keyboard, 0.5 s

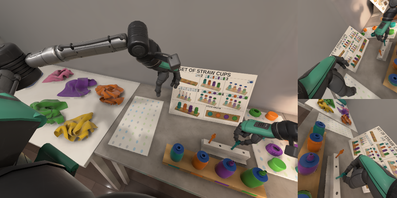R 388 492 256, 0 100 0, -64 0 77, 0, tips 15 36 124, 16 56 125, 6 44 69, -10 40 61, -21 39 55. L 66 287 360, 1 100 0, -77 1 -64, 68, tips 15 -5 125, 24 -88 125, 6 -88 125, -10 -40 66, -21 -39 60. Base. Head 28 42. Camera 613, 0 69 73, 100 1 0

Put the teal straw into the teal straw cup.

R> r32 thumb -1 -4 1 index -1 4 1 middle 0 0 -3 ring 0 1 -3 little -1 1 -2 L> x1
